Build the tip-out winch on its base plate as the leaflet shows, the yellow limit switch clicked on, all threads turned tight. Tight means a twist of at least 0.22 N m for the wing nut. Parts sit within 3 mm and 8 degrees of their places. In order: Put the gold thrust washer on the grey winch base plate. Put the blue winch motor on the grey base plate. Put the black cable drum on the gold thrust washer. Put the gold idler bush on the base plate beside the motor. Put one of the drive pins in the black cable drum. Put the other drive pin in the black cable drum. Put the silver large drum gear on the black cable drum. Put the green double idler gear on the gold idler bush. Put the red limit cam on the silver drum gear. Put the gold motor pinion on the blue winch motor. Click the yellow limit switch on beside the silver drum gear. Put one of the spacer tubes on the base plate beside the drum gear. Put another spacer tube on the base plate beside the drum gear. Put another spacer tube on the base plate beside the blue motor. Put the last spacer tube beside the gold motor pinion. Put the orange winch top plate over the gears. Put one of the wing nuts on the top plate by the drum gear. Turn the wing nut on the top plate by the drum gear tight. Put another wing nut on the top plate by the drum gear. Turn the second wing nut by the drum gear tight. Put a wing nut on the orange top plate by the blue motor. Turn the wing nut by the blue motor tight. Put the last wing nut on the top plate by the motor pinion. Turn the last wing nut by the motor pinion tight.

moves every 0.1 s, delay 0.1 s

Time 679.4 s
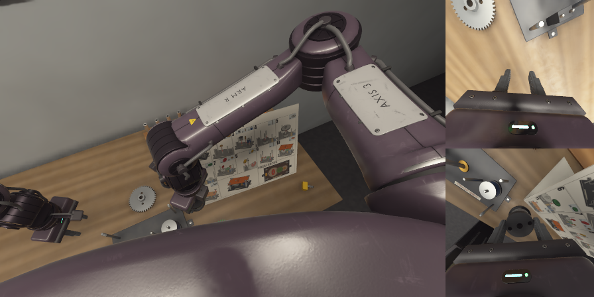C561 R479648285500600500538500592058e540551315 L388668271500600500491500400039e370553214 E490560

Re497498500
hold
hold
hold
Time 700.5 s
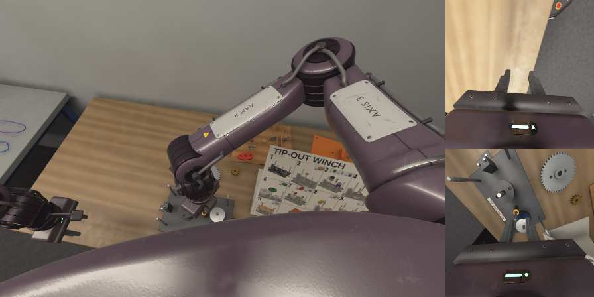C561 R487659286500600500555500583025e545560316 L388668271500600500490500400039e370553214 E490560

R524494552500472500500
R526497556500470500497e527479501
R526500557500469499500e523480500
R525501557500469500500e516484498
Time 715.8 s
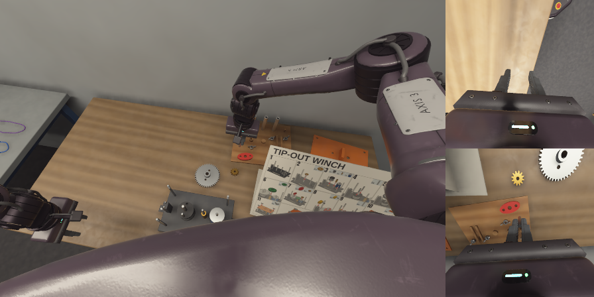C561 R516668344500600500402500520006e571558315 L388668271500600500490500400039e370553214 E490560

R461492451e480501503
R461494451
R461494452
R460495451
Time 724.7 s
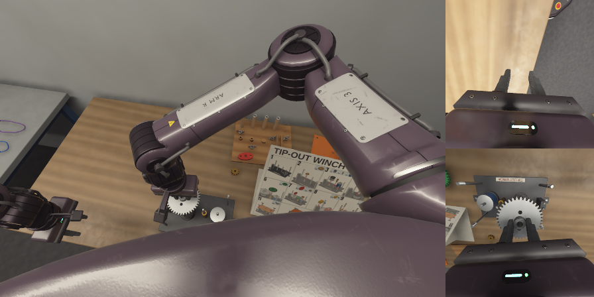C561 R470653287500600501400500506025e533554314 L388668271500600500491500400039e370554214 E490560

R500515494
R502509499
R501503500
R500500498
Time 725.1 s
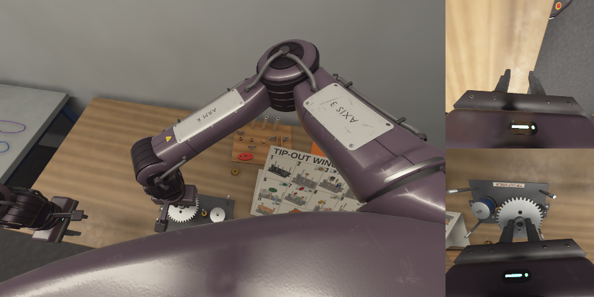C561 R469659284500600501400500505025e530559312 L388668271500600500491500400039e370553214 E490560

hold
hold
hold
hold
hold
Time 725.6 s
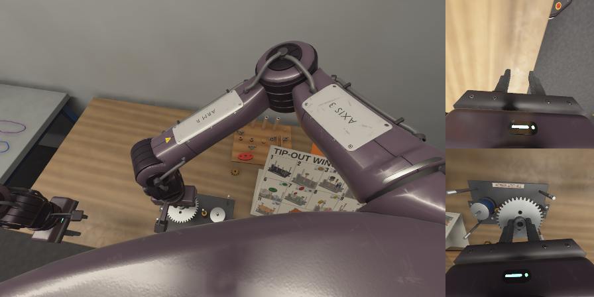C561 R468660284500600501400500505025e529559312 L388668271500600500491500400039e370553214 E490560

hold
hold
R502498500
R502499500499499500500
R502499500
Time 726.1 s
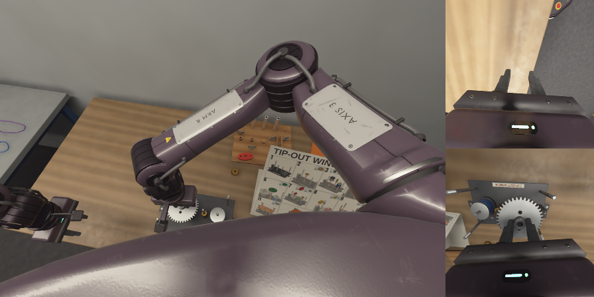C561 R468660284500600501400500505025e529559311 L388668271500600500490500400039e370553214 E490560

R502499500
R502500500
R502502499
R501503499
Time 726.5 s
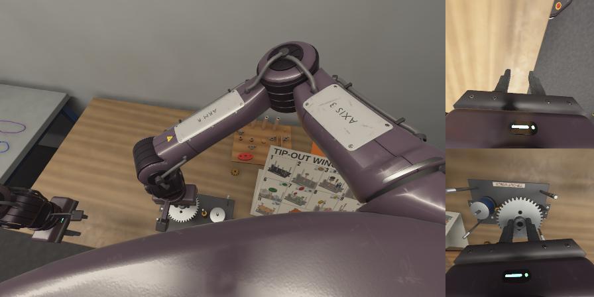C561 R469661285500600500400500504025e530560312 L388668271500600500491500400039e370553214 E490560

R501503499
R502503499
R501503499
R501503499
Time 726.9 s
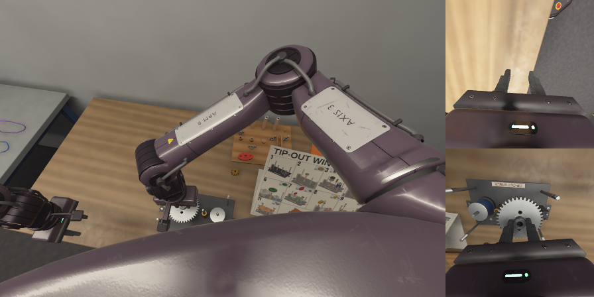C561 R469663285500600500400500504025e530561311 L388668271500600500490500400039e370553214 E490560

R501503499
R502503499
R502503499
R501502499
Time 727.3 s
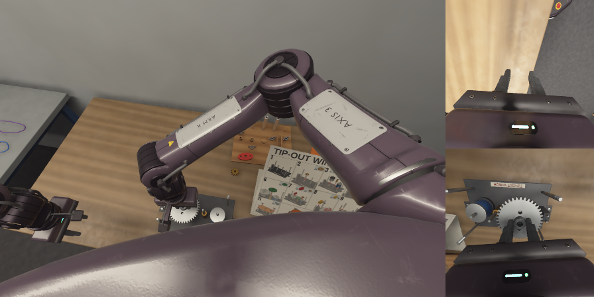C561 R469666285500600500400500504025e529563311 L388668271500600500491500400039e370553214 E490560

hold
hold
hold
R502505499
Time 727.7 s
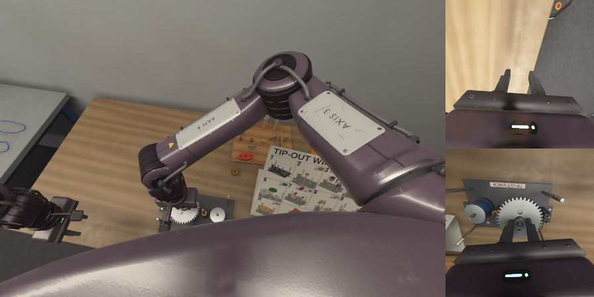C561 R469667285500600500400500505025e529563311 L388668271500600500490500400039e370553214 E490560

R502513500
R502514499
R502511499500500500510
R502506499500500500508
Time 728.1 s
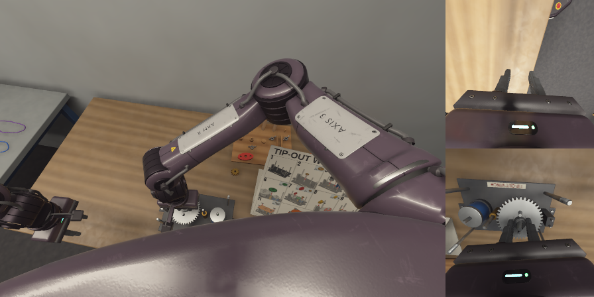C561 R469672285500600500400500505025e529566310 L388668271500600500491500400039e370553214 E490560

hold
hold
hold
hold
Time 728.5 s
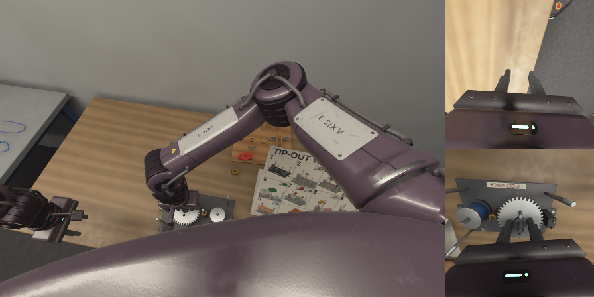C561 R469674285500600500400500505033e528567310 L388668271500600500490500400039e370553214 E490560

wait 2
R501487499
R502473500
R507459502500504500500
R514450505500508500500e517472510
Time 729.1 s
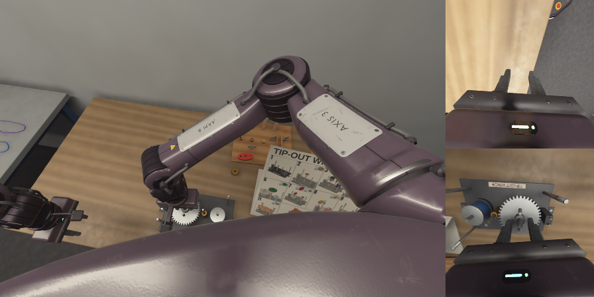C561 R469668285500600500400500504033e529564311 L388668271500600500490500400039e370553214 E490560

R525448510500513500500e528464512
R535452515500518500503e535459510 Le500501502
R542457518500522500500e542455506
R546462520500524499505e547458502
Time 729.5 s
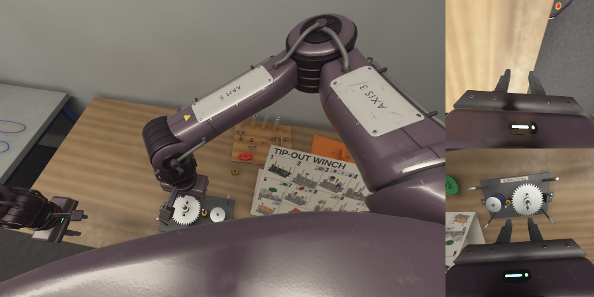C561 R479646289499600500403499523033e542549316 L388668271500600500490500400039e370553214 E490560

R549466520500526499500e550461496
R550469521500527500508e556470491
R552472522499528500500e561480486
R553474523499529499503e558480481
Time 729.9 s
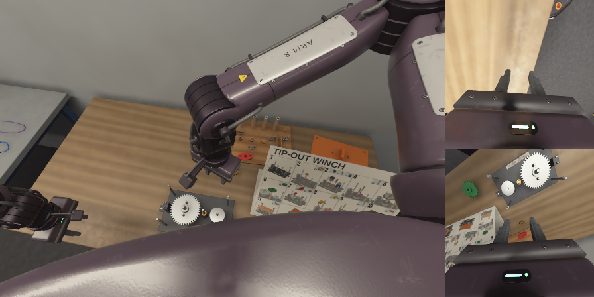C561 R499631299499600501419499558041e565532314 L388668271500600500490500400039e370553214 E490560

R554477523500529499500e555483476
R554479523500529500500e555490471
R555481523500529500500e551495468
R556482524500529499500e544495466
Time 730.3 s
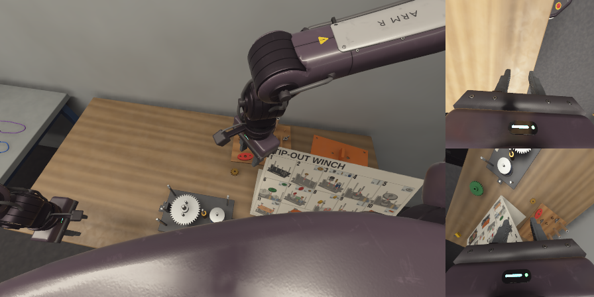C561 R522621309499600500452499588044e591526303 L388668271500600500490500400039e370553214 E490560

R555484524500530499500e539501467
R555487524500530499500e534510470
R554490524500529499500e530513473
R551494522500527500500e521513478
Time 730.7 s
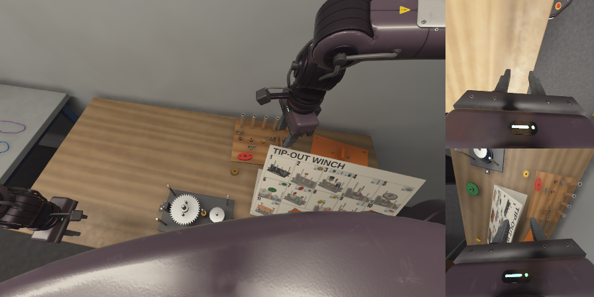C561 R545614320500600500495500600044e610527288 L388668271500600500490500400039e369553214 E490560

R544498519500523499500
R535502515500518499500
R522506510500512499500
R512509505501507499500
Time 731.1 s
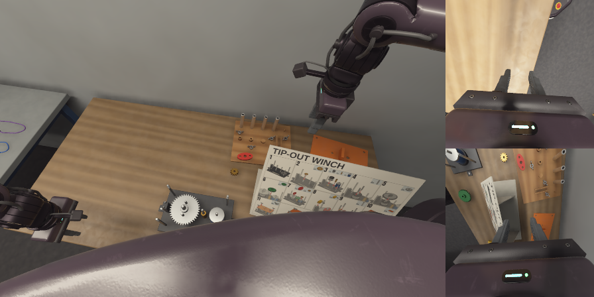C561 R564613328499600500530501595044e617533279 L388668271500600500490500400039e369553214 E490560

R506506501
R502501499
R500499499500500500500
hold
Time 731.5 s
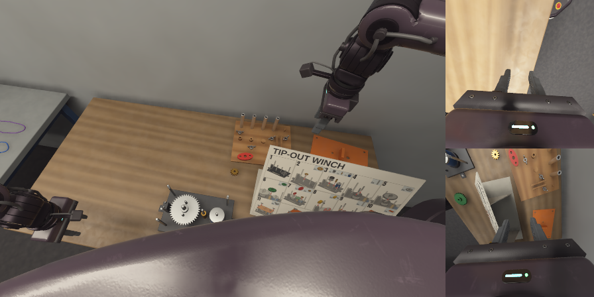C561 R568615329500600500536500593044e619534278 L388668271500600500490500400039e369553214 E490560

B500500499
B498500492
B496500478
B493501461
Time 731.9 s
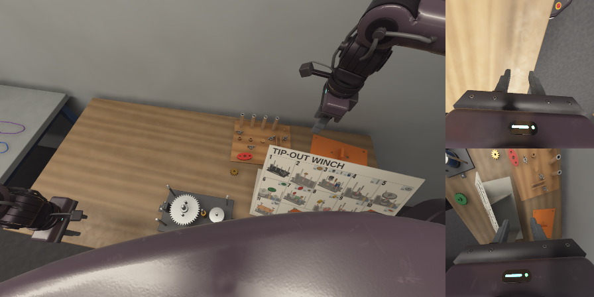C561 R567615330500600500536500593044e619534278 L388668271500600500490500400039e370553214 E490560

B491502448
B489502439
B488501434
B488501432
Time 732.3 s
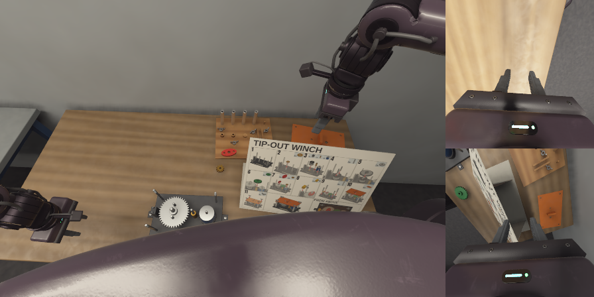C561 R568615329500600500536500593044e619534278 L388668271500600500490500400039e369553213 E490560

B488502435
B489502442
B491501452
B494501466
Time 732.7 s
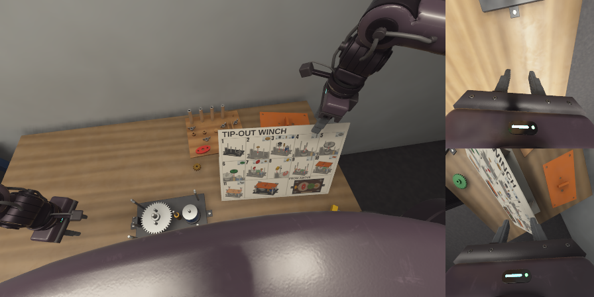C561 R567615330500600500536500593044e618534278 L387668271500600500490500400039e369553214 E490560

B497501482
hold
hold
hold
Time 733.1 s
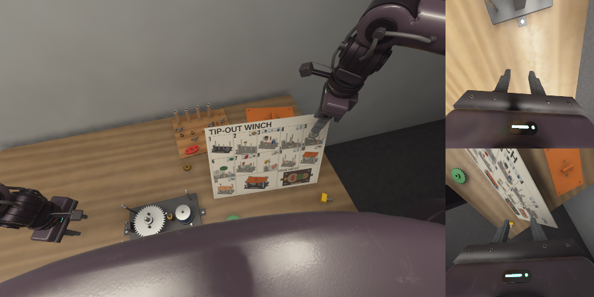C560 R567615330500600500536500593044e618534279 L387668271500600500491500400039e369554215 E490560

hold
R502499497
hold
hold
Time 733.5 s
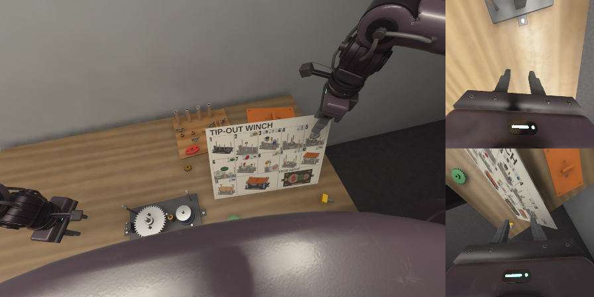C561 R567615330500600500536500593044e619534278 L388668271500600500490500400039e369553214 E490560

hold
hold
L507488499
L517477499
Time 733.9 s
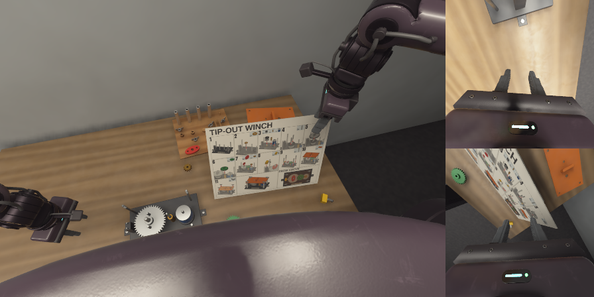C561 R568615330500600500536500593044e618534278 L388668271500600500491500400039e369553214 E490560

L535473500
L552475500
L561479500
L563484501
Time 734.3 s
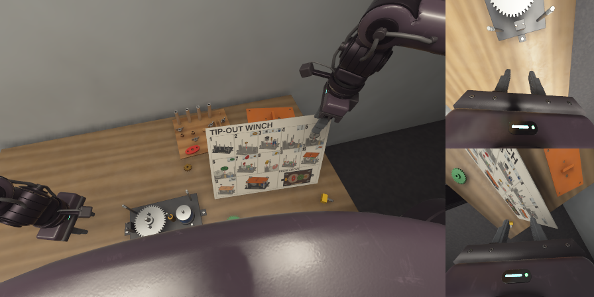C560 R568615330500600500536500593044e619534279 L402658271500600500491500400039e369553215 E490560

L564488501
L565491501500500500497e508513569
L565494500e517514578
L565495500e528516581
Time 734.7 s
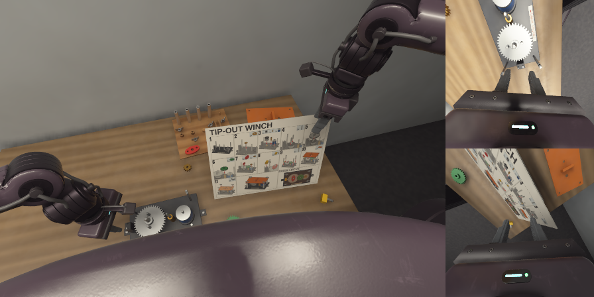C561 R567615330500600500536500593044e618534278 L430652271500600501490501400039e370558237 E490560

L565498499e542518580
L565500499e552510578
L564501499499500499500e563498571
L563502500e572487562
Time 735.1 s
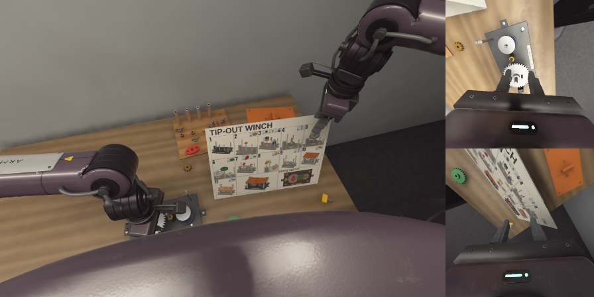C561 R567615329500600500536500593044e618534278 L455651271500600500490500400036e388564272 E490560

L563506499e580479552
L563510499e583480538
L562515499500500500500e575500522
L560520499e563516510
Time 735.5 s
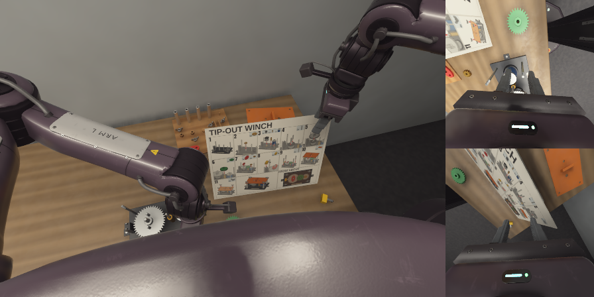C561 R567615329500600500536500593044e618534277 L486654272500600500490500400036e423557295 E490560

L549526499
L536531499e535527496
L520528499e518526494
L507521499
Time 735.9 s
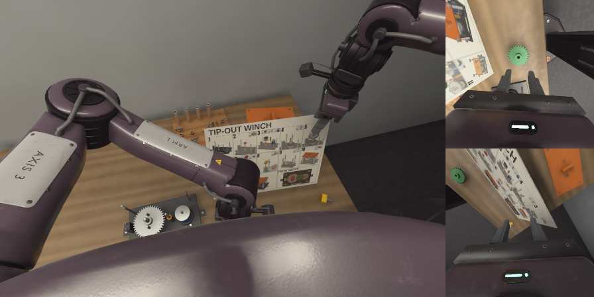C561 R567615329500600500536500593044e617534278 L506664272499600499491499400036e445566296 E490560

L500513499
L499507499
L499503499
hold
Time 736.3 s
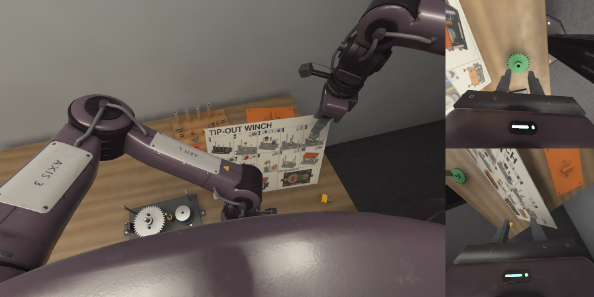C561 R567615329500600500536500593044e618534278 L510672272500600500491499400036e448572295 E490560

hold
hold
hold
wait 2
L498500498
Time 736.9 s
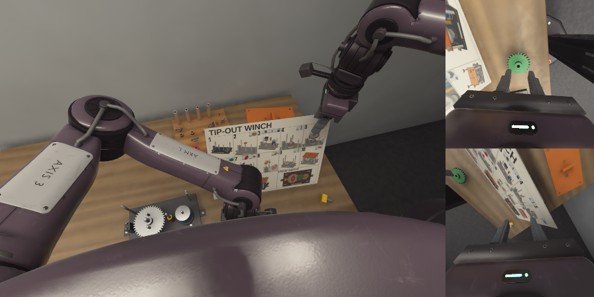C561 R567615329500600500536500593044e617534278 L510673272500600500491500400036e447572295 E490560

L497500498
hold
hold
hold
L499509500
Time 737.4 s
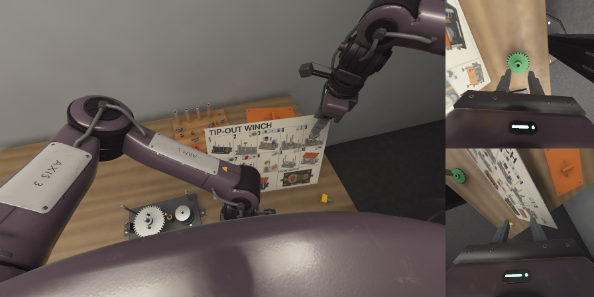C561 R567615329500600500536500593044e617534278 L509673272500600500491500400036e447572295 E490560

L499518501501500499500
L499524500
L498526501e500517494
L499521500e499518493
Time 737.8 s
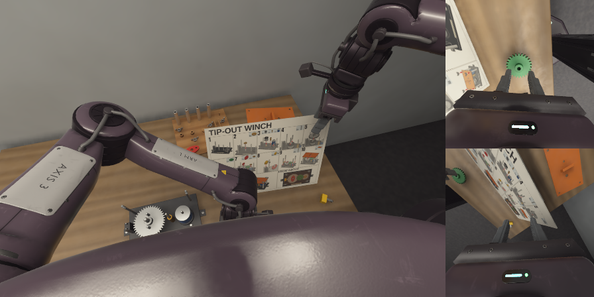C561 R567616329500600500536500593044e617534278 L509678272500600500490500400036e447576294 E490560

L499514499e498515494
L499507499e499508496
Le500502499
hold
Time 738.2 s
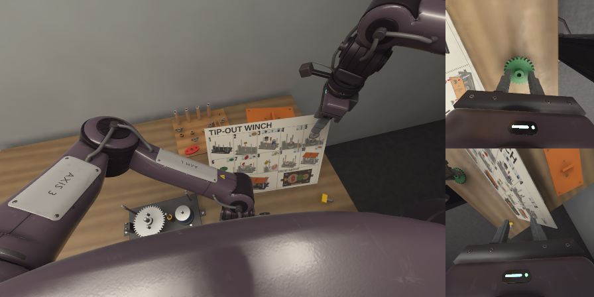C561 R567615329500600500536500593044e618534278 L509687272500600500490500400036e446581291 E490560

L500499499500500500464
hold
hold
hold
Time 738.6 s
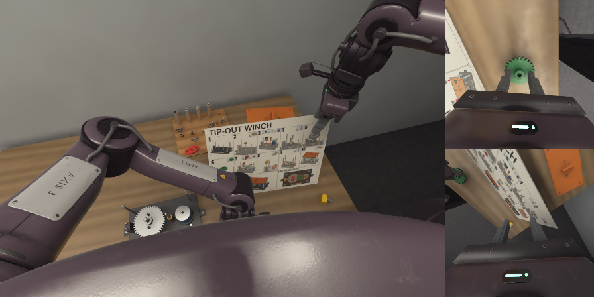C561 R567615329500600500536500593044e617534278 L509687273500600500490500400036e446581291 E490560

hold
hold
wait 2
L498485499
L496469500
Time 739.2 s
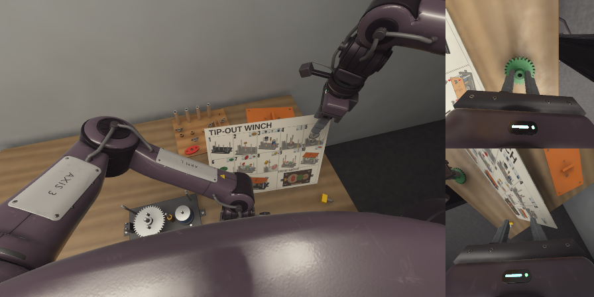C561 R567615329500600500536500593044e617534278 L509686272500600500491500400021e446581291 E490560

L489453505
L481444509
L469444515e468453510
L458451517e460448505
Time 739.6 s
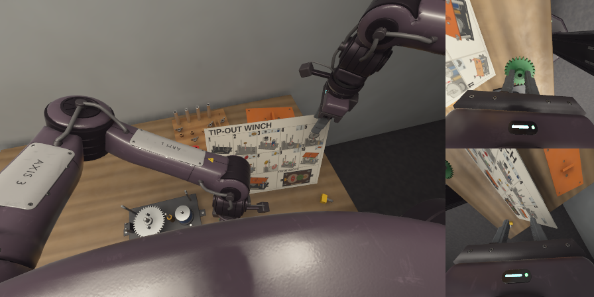C561 R567615329500600500536500593044e617534278 L504668275501600500490500400021e439572295 E490560

L447462516e447459494
L440472512e437469484
L435483504e434478474
L435494496e437486467
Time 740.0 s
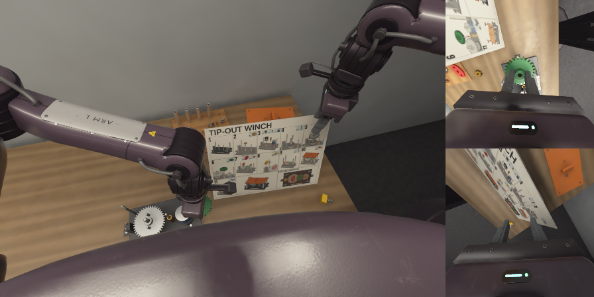C561 R567615329500600500536500593044e618534278 L480650283501600500490501400021e416553293 E490560

L442503489e444498463
L453509486e455506463
L470513489
L486513495
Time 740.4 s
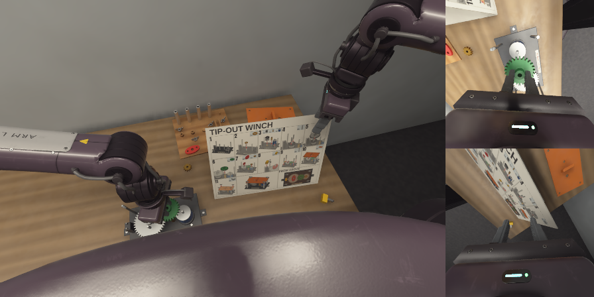C561 R568615329500600500536500593044e619535278 L457653279501600500491500400021e392551277 E490560

L496510498
L499505499
hold
hold
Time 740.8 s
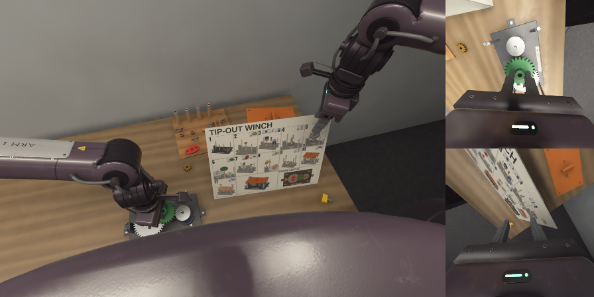C561 R567615329500600500536500593044e618534278 L455657278500600500490500400021e388554274 E490560

hold
hold
L500499499
hold
hold
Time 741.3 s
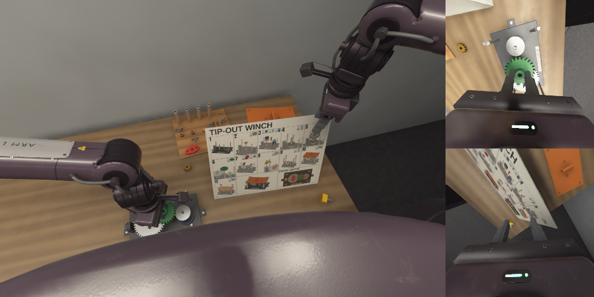C561 R567615329500600500536500593044e618534278 L455657278500600500490500400021e389554274 E490560

hold
hold
L499500498
L499501498
L499502499
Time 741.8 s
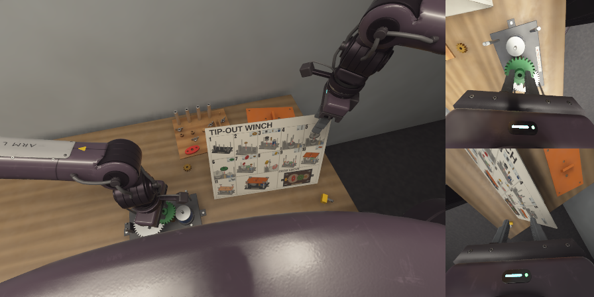C561 R567615329500600500536500593044e618534278 L455657278500600500490500400021e389554274 E490560

L499503499
L500504498
L500504498
L500504499
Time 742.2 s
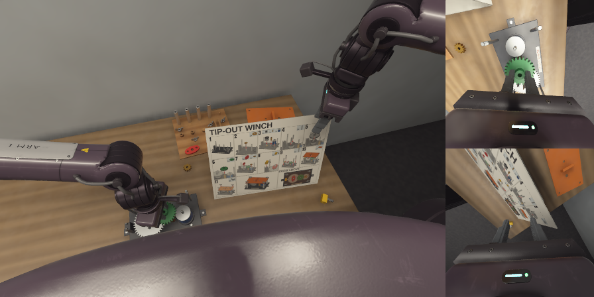C561 R567615329500600500536500593044e618534278 L455659278500600500491500400021e389555274 E490560

L500504499
L500504499
L500504499
L500504498
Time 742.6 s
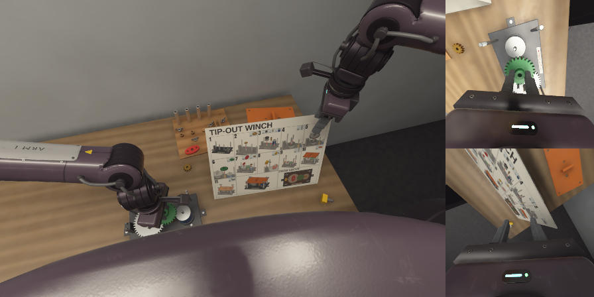C561 R567615329500600500536500593044e618534278 L455662278500600500491500400021e389557274 E490560

L500504498
L500504499
L500504499
L500504499
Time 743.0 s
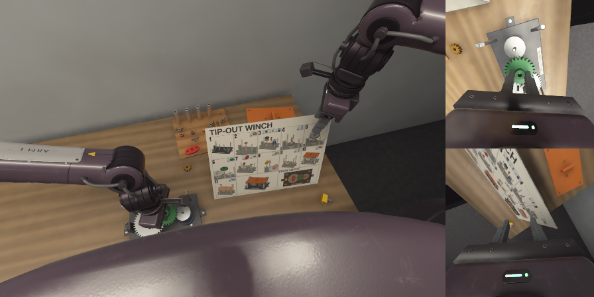C561 R567615329500600500536500593044e618534278 L455664278500600500491500400021e390558275 E490560

L500504499
L500504499
L500504499
L500504499
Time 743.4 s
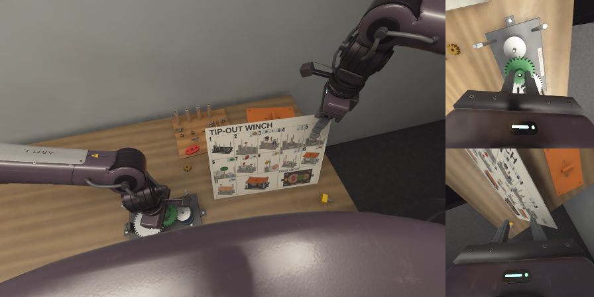C561 R567615329500600500536500593044e618534278 L455666278500600500490500400021e390560275 E490560

L500504498
L500504498
L500504499
L500498499
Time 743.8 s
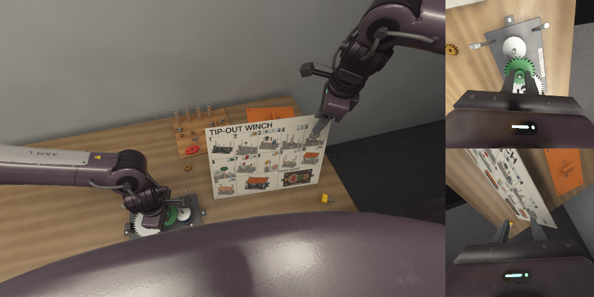C561 R567615329500600500536500593044e618534278 L455668278500600500490500400021e390561275 E490560

hold
L500499499
hold
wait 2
L500498499500503500500
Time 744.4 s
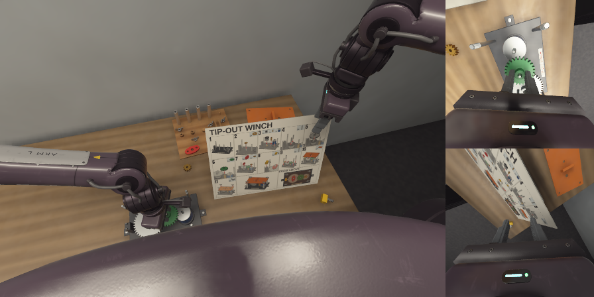C561 R567615329500600500536500593044e618534278 L455668278500600500490500400021e390561275 E490560

L500498499500509500500
L500497499500514500500
L500498499500515500500
L500499498500513500500
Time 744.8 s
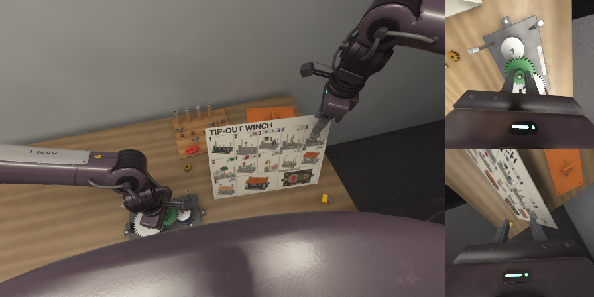C561 R567615329500600500536500593044e618534278 L455668278500600500478500402021e391560275 E490560

L500501499500507500500
L500502499
L500503498
L500503498
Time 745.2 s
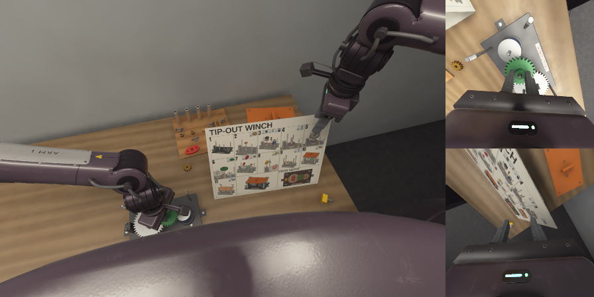C561 R567615329500600500536500593044e618534278 L455669278500600500467500406021e391560276 E490560

L500503498
L500502499
hold
hold
